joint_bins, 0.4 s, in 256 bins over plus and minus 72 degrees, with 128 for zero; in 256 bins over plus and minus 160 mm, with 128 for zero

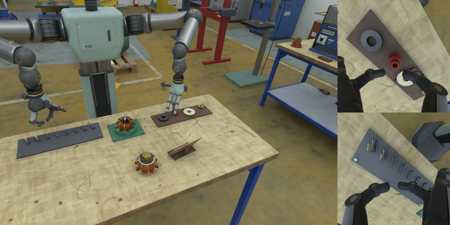R joints 117 63 -124 122 -76 5 12, 430 -332 111, 0 0 -100, -70 72 0, 15, tips 0 -17 129, 23 98 133, 0 16 131, -23 103 129. L joints 114 57 -129 113 -67 4 98, 472 333 76, 1 0 -100, -71 71 -1, 34, tips 0 27 129, 23 -103 129, 0 -25 131, -23 -103 129. Torso joints 748. Base. Camera 1402 -196 771, -73 38 -57, 43 90 5

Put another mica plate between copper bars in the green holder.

122 142 124 123 131 119 138 30 128 128 128 128 128 128 128 128 128 128 128 128 128 128 128 128 128 128 128 68 128 128 128 128 128 128 128 128 128 128 128 128 128 128 128 128
